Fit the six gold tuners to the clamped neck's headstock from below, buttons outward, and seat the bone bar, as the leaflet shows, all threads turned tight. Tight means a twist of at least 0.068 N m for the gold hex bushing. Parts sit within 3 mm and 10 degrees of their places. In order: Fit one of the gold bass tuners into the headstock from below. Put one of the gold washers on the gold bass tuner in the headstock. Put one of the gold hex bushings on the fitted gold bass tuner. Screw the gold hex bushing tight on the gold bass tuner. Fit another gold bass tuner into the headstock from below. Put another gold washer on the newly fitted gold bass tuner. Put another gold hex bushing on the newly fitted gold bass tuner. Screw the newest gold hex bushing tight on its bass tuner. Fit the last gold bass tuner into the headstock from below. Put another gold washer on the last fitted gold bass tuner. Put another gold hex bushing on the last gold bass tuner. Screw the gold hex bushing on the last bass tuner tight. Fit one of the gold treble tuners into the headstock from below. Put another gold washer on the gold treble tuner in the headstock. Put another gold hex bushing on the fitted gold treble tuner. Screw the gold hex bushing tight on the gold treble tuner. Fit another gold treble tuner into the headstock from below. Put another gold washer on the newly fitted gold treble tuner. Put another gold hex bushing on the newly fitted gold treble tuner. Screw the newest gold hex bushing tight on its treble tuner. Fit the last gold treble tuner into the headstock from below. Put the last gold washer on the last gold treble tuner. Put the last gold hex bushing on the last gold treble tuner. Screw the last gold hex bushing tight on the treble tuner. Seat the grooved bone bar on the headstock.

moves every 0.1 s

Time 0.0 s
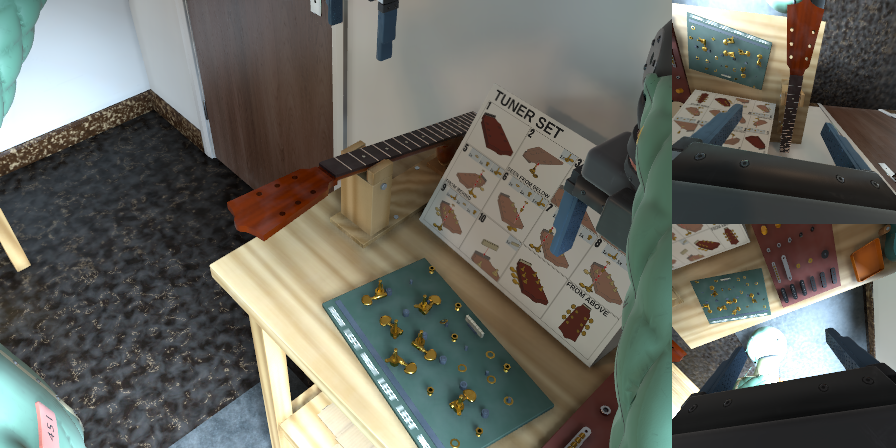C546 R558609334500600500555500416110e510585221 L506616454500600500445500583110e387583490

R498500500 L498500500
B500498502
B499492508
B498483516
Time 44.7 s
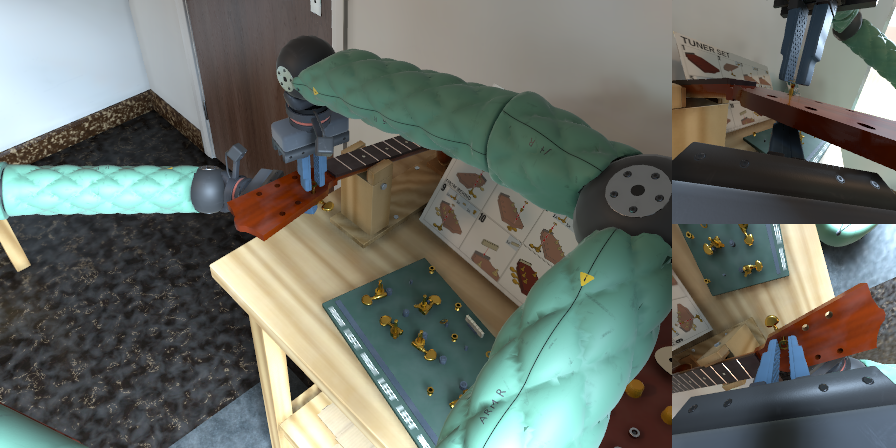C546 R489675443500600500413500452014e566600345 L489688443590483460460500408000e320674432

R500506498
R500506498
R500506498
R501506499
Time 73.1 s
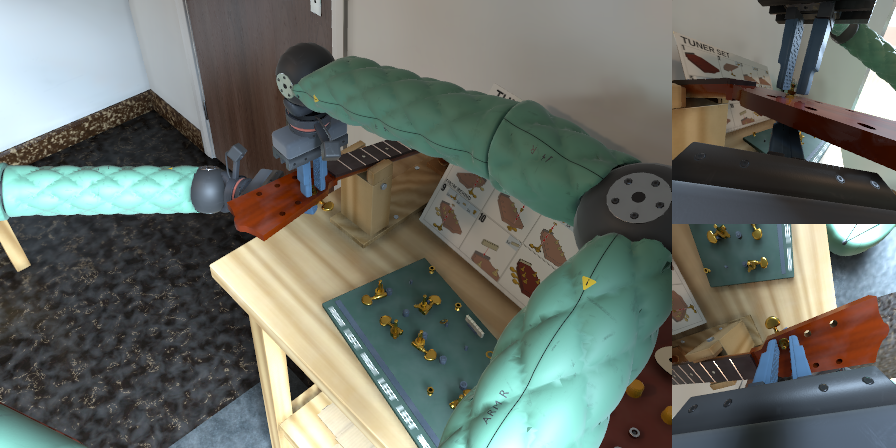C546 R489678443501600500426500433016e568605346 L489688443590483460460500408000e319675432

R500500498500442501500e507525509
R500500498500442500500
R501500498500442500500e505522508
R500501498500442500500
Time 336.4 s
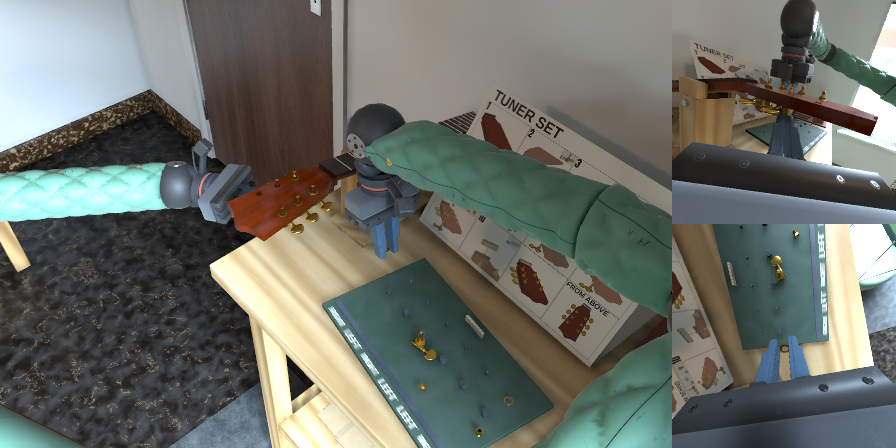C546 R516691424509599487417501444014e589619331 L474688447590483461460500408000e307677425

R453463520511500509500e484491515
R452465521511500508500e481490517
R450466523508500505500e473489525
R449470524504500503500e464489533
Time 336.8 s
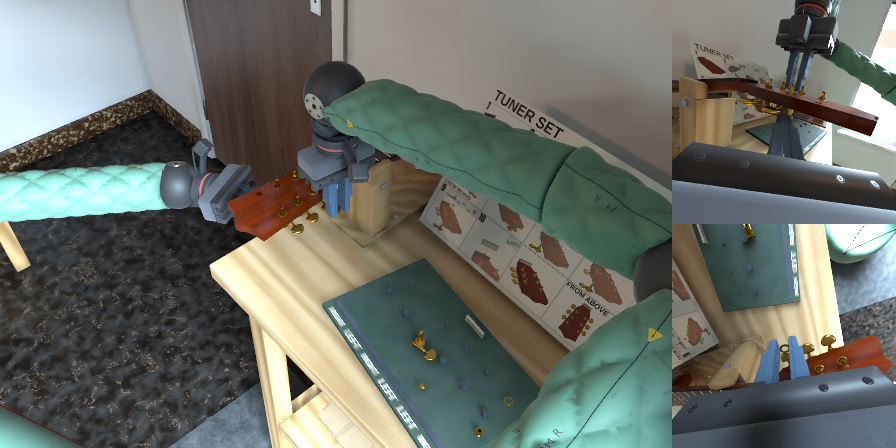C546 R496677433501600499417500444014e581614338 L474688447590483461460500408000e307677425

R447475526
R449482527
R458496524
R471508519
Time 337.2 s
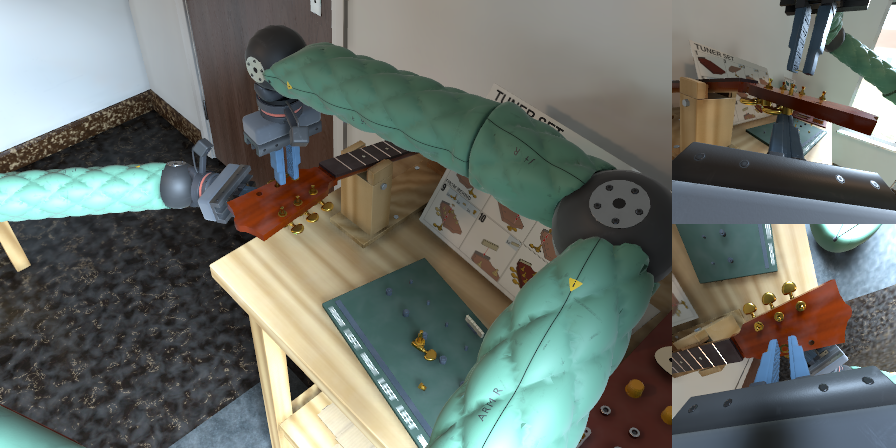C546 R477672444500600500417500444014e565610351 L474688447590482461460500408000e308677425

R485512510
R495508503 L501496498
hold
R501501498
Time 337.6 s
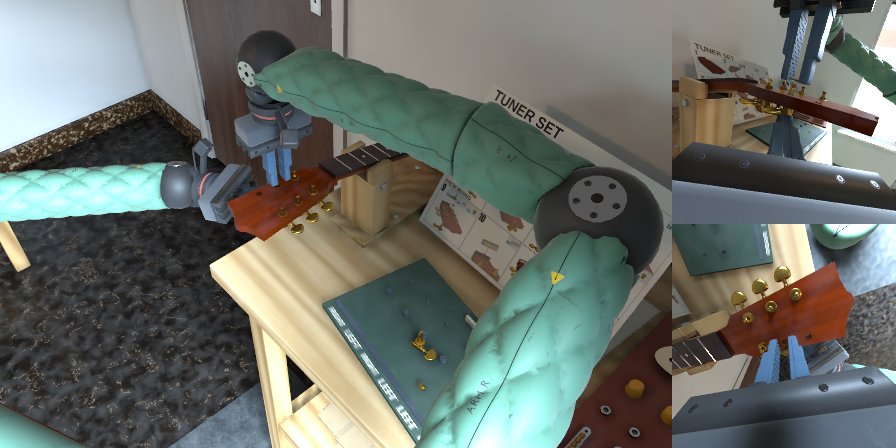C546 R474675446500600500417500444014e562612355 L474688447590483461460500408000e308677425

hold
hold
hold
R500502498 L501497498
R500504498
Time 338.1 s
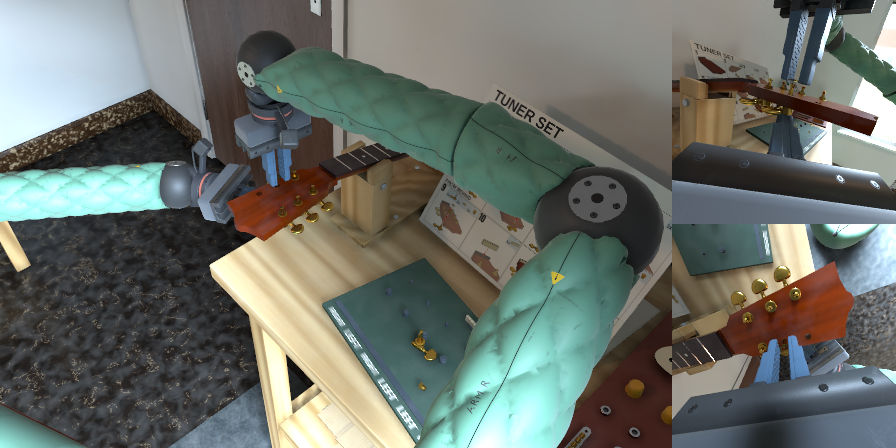C546 R474675446500600500417500444014e562612355 L474688447590483461460500408000e307677425

R500505498
R500505498
R500505498
R501505498
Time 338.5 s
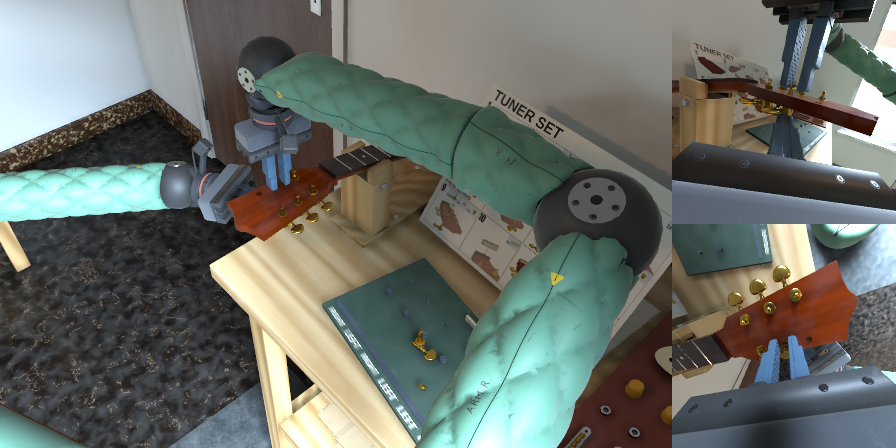C546 R474677446500600500417500444014e562613355 L474688447590483461460500408000e307677425

R501505499
R500504499
R500502498
hold
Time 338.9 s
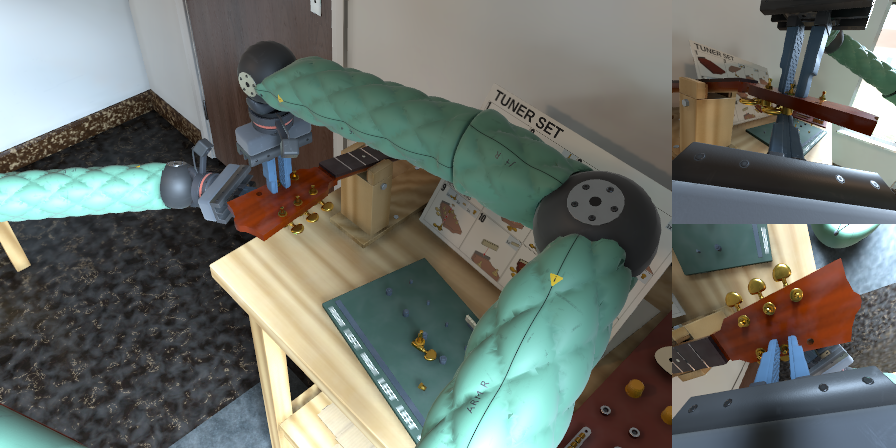C546 R474679447500600500417500444014e562614356 L474688447590483461460500408000e308677425

hold
hold
R500500499500500500506
hold
R500500498
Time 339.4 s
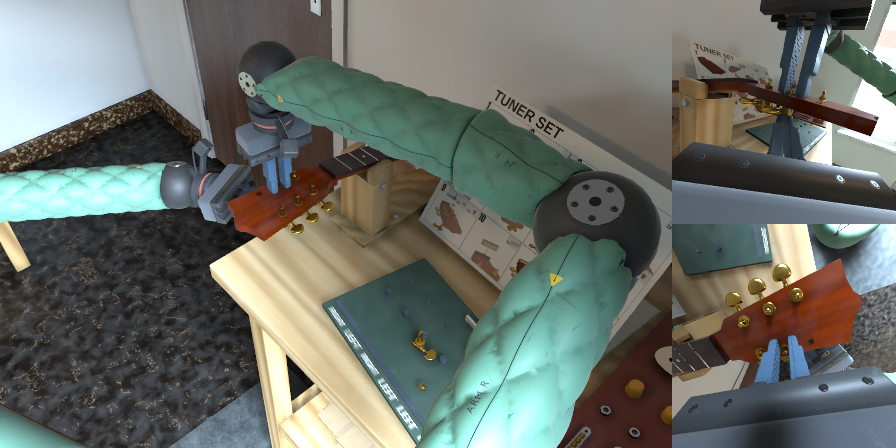C546 R474679447500600500417500444019e562614356 L474688447590483461460500408000e308677425

L501496498
hold
R500496498e496498502
R502492497
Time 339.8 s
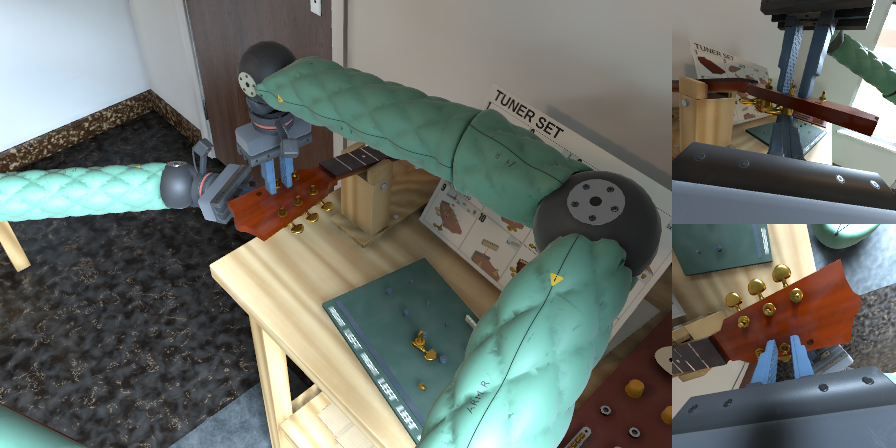C546 R474678446500600500417500444020e562614355 L474688447590483461460500408000e308677425

R509487489500498500500 L500496498
R519486477500496500500
R533490462501494500500
R542498452501492500500 L501497498
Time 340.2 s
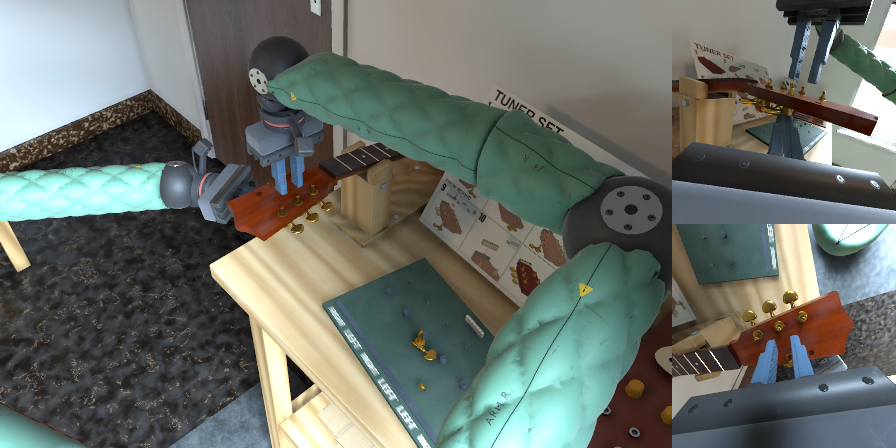C546 R481673438500600500420500440020e570611347 L474688447590483461460500408000e308677425

R546507447500491500500e546507458
R545513447499491500500e543510457
R545518447499491500500e543515455
R545521448499491500500e542521455
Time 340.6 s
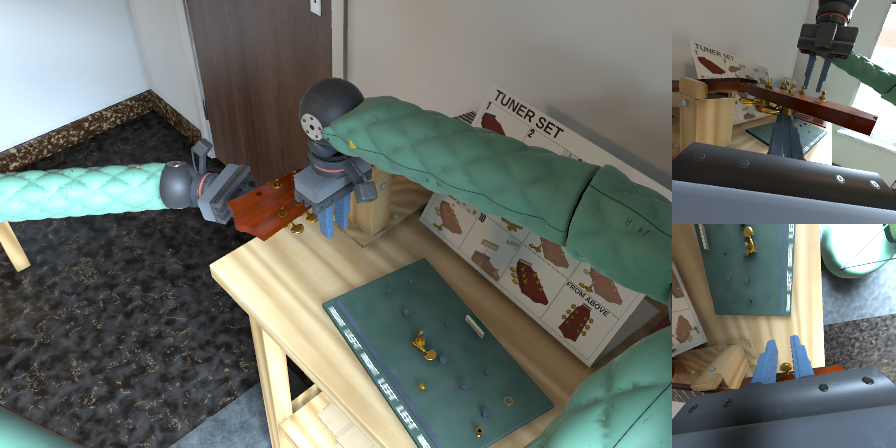C546 R500678417500600501429500430020e589614328 L474688447590483461460500408000e307677425

R545524449499491500500e540522453
R544527449499491500500e537523451
R543529449500490500500e534524449 L501497498
R542529450500490500500e532526447
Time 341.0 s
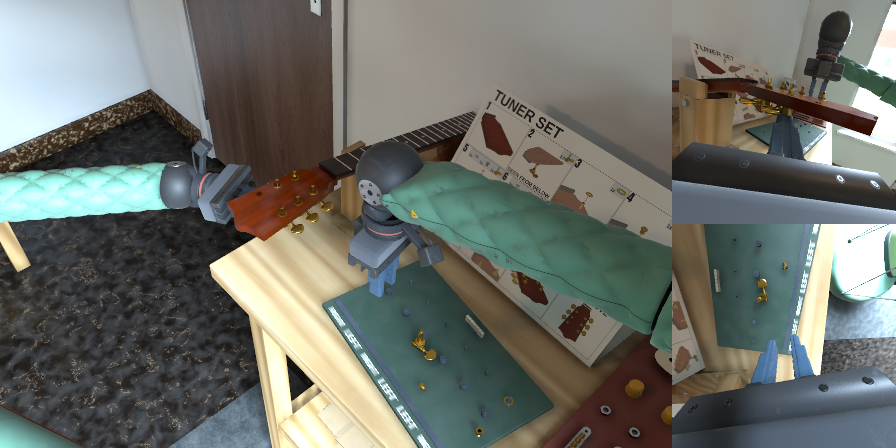C546 R517688397500600501439500421020e605623306 L474688447590483461460500408000e307677425

R543531450500491500500e528526445
R541532452499491500500
R541534452499491500500
R540534454500491500500
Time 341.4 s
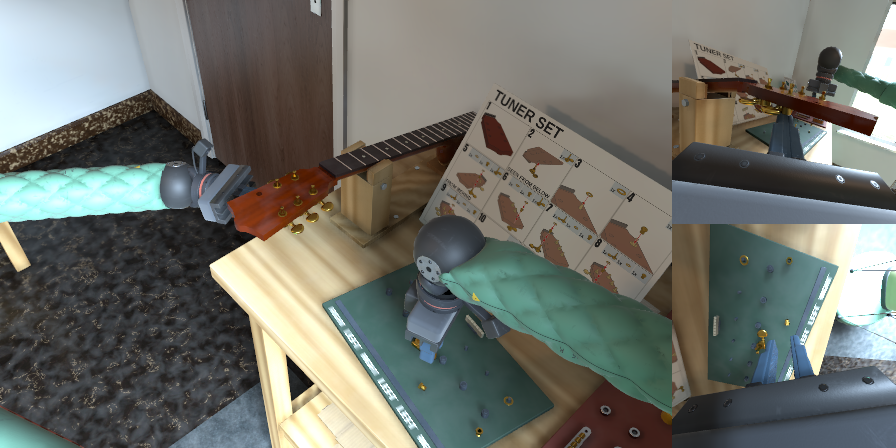C546 R535701377500600500450500413020e616635281 L474688447590483461460500408000e307677425

R538535456500492499500e514528444
R535535458500492499500e510526447
R525529469499493500500e506519462
R516521480
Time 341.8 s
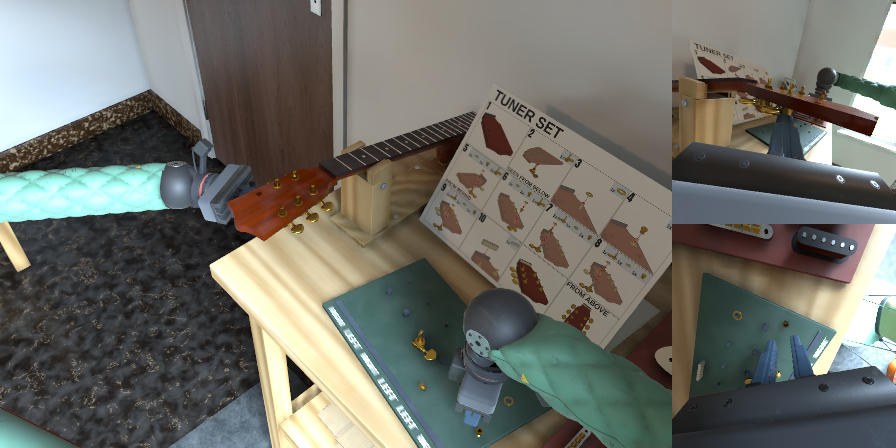C546 R549715361500600500460500408020e621645258 L474688447590483461460500408000e307677425

R507511491500498500500
hold
R500501499
hold
hold
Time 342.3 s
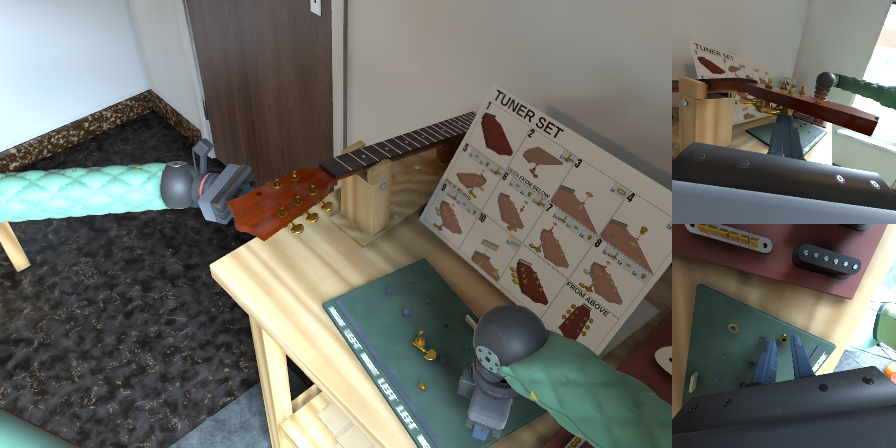C546 R551718359500600500462500408020e621647255 L474688447590483461460500408000e308677425

hold
R499500499
hold
hold
R499501500
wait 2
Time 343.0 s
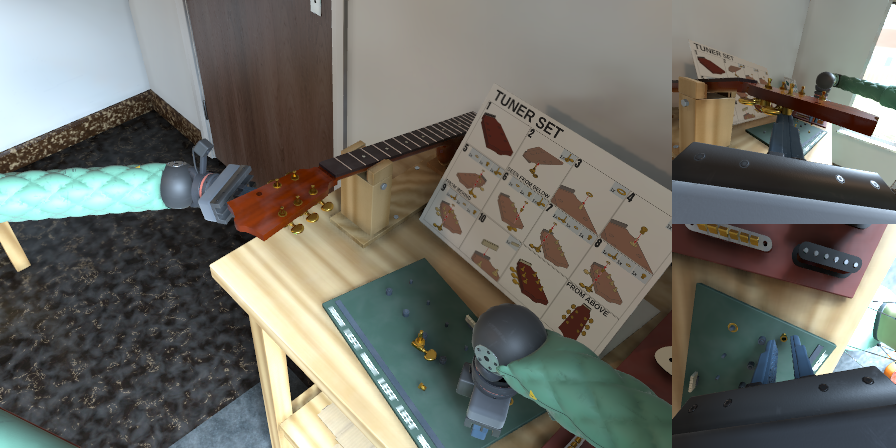C546 R550718359500600500462500408020e621647256 L474688447590483461460500408000e308677425

hold
R500500498
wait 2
L500496499
hold
R500501499
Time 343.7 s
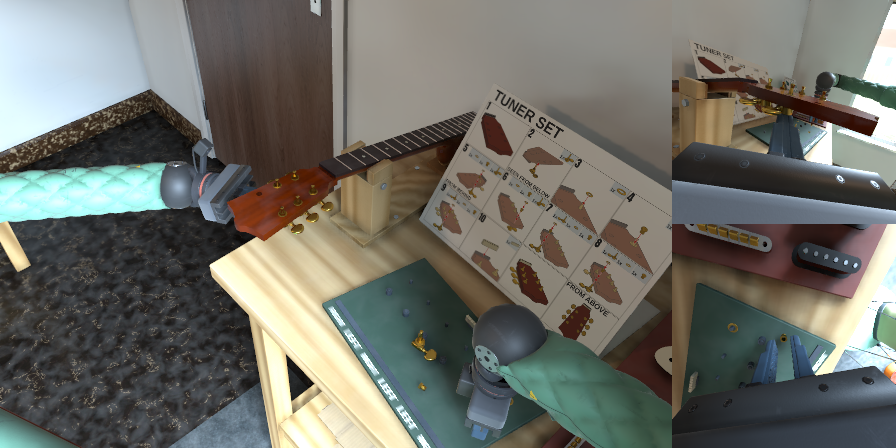C546 R550718359500600500462500408020e621647255 L474688447590483461460500408000e307677425

R500505499500497499500
R500510499500494499500 L500497498
R500511499500495500500
R500508499500497500500
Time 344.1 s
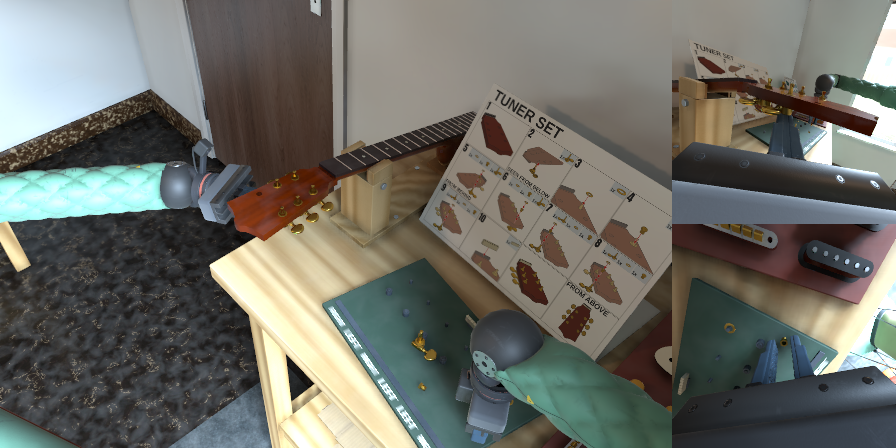C546 R550721359500600500467500406020e621648256 L474688447590483461460500408000e307677425

R500504499
R499502499
hold
hold
R500500499500500500480
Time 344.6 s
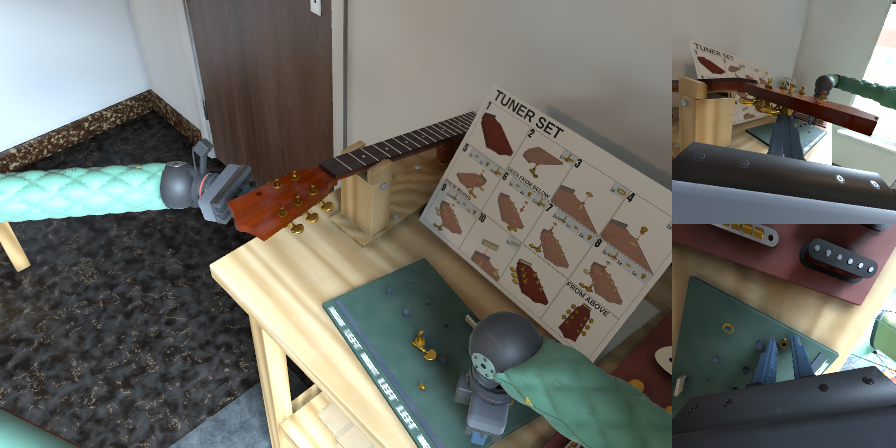C546 R550722359500600500468500405020e621649256 L474688447590483461460500408000e307677425

hold
hold
hold
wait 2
R500497499
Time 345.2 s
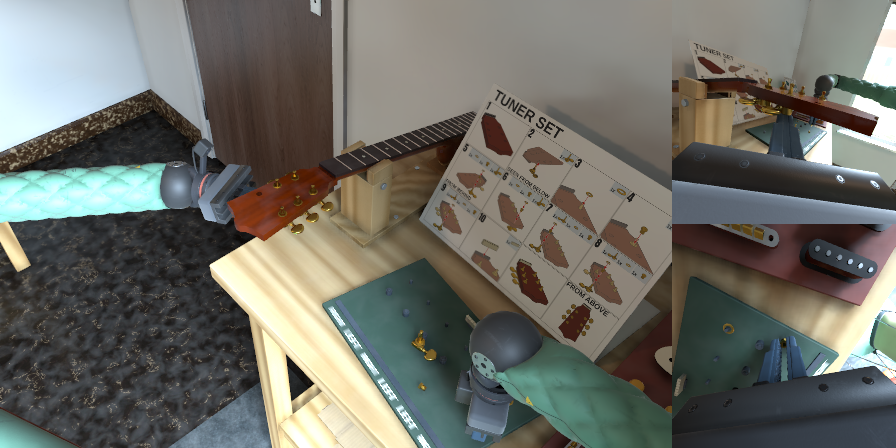C546 R550722359500600500468500405009e621649256 L474688447590483461460500408000e307677425

R498492500
R492483507500499500500
R485474516e497483527
R475467528500498500500e493476545
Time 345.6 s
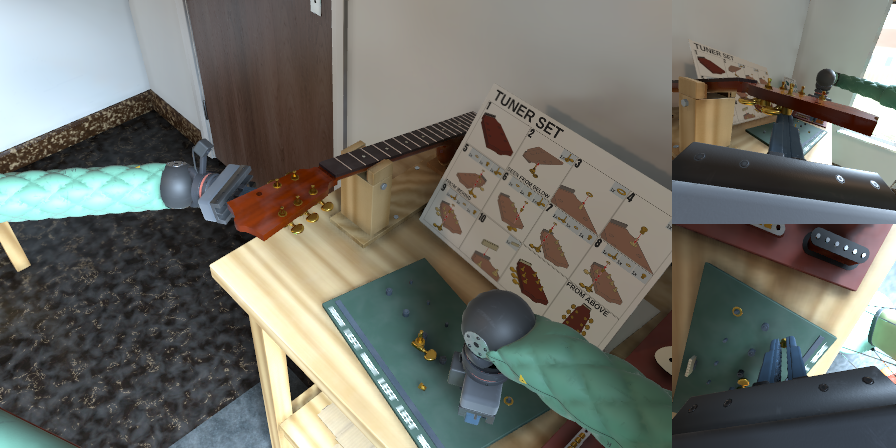C546 R546713363500600500469500405009e621645261 L474688447590483461460500408000e307677425

R466465538500497500500e489472559
R461466544500496500500e486473565
R460467544501496500500e482475564
R460468544501497500500e479477562
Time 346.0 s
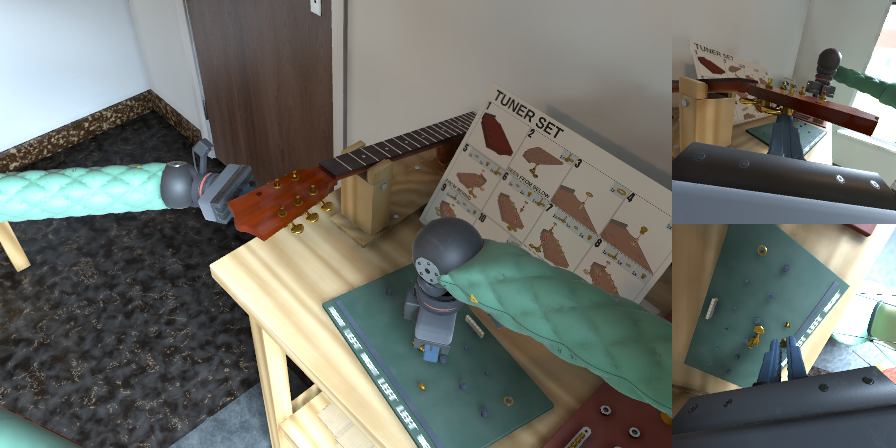C546 R531699381501600500474500403009e615634285 L474688447590483461460500408000e308677425

R460469544501497501500e475477560
R460471544500497501500e473479558
R461472544500497500500e470481557
R460473546501497500500e467483557 L501496498
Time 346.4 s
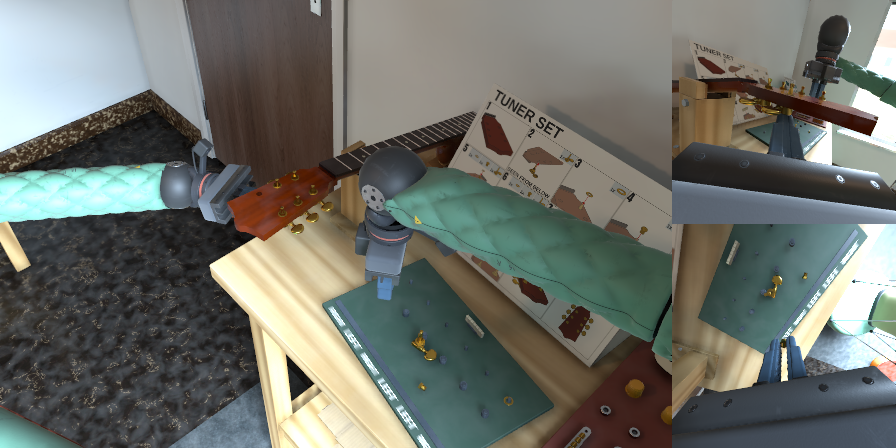C546 R514687401500600499478499402009e604624309 L474688447590483461460500408000e307677425

R459474546501496500500e465486555
R459476545501496500500e463487552
R458476546501497500500e460488551
R459478546501497500500e458490549
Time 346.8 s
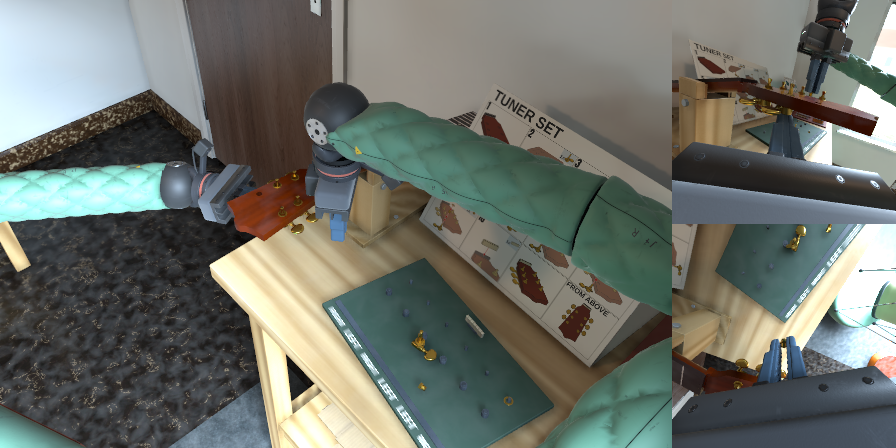C546 R497677420500600499483500401009e589617330 L474688447590483461460500408000e307677425

R458480547501497500500e456494548
R457484548501496500500e453497548
R459489546501497500500e453500545
R463496542501497500500e455503541 L501497498
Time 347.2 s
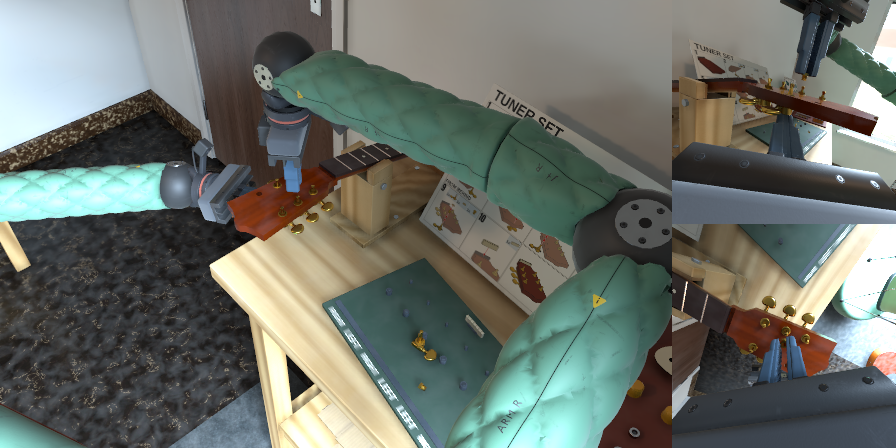C546 R481671438500600499487499401009e570614349 L474688447590483461460500408000e307677425

R471502532501498500500
R484507517 L501497498
R495508505
R501507499
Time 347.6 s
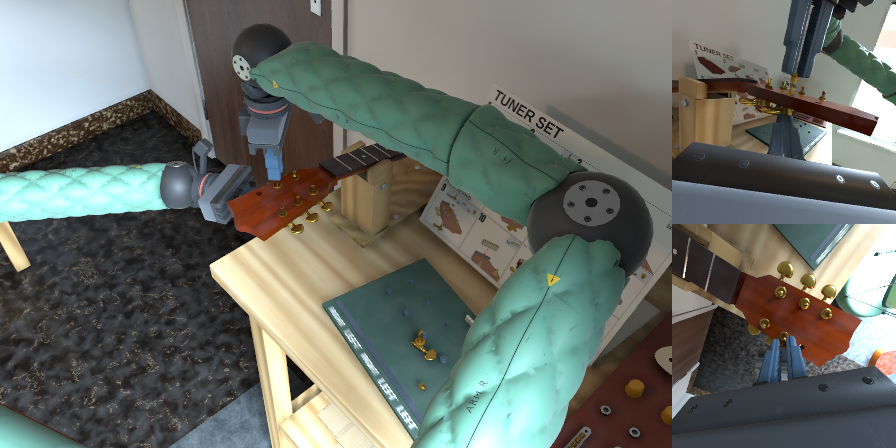C546 R473673448501600500489500401009e561616357 L474688447590483461460500408000e308677425

R502504498
R501502498 L500496499
hold
hold
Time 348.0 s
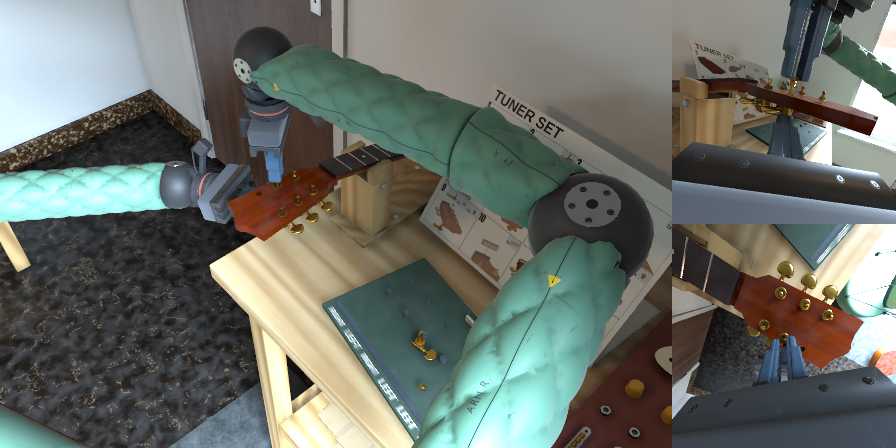C546 R473674448501600500489500401009e561616357 L474688447590483461460500408000e307677425

L501497498
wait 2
R501500498
hold
R501500497
hold
R501500498
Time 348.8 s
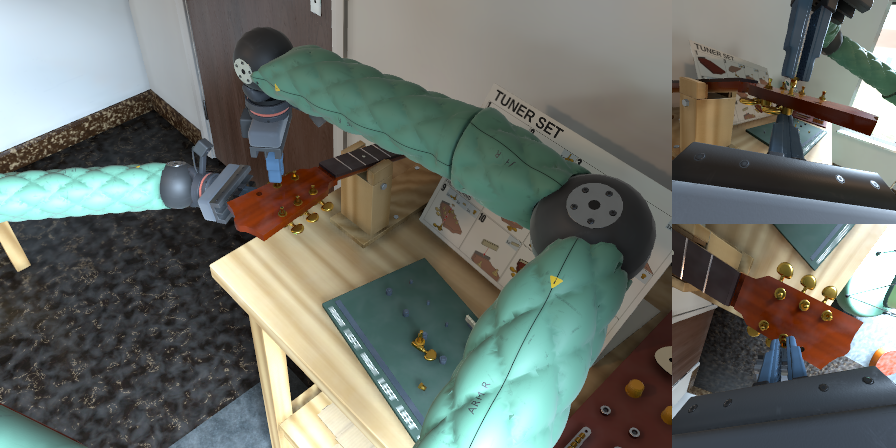C546 R473674448500600500489500401009e562616357 L474688447590483461460500408000e307677425

hold
R501501498500488500500
R501503498500468500500
R501505498499453500500e501520508
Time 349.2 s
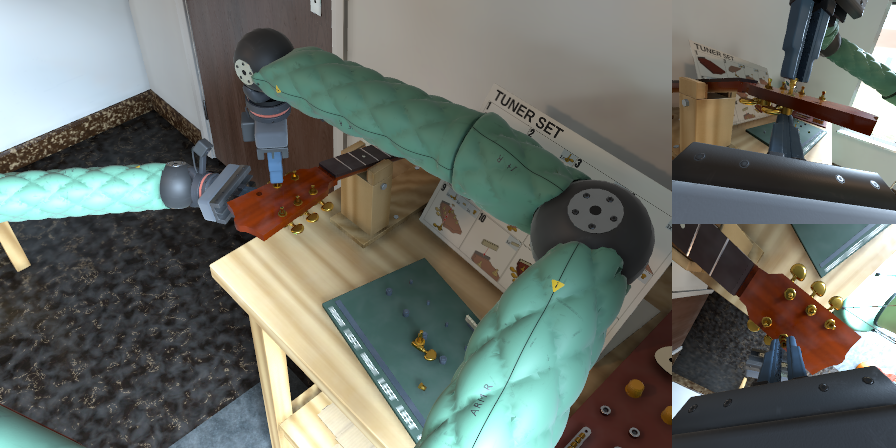C546 R473674448500600500518500402009e563619357 L474688447590483461460500408000e307677425

R501506498499447500500e500519508
R501506498500448500500
R501505498500447500500 L501496498
R501503498500447500500
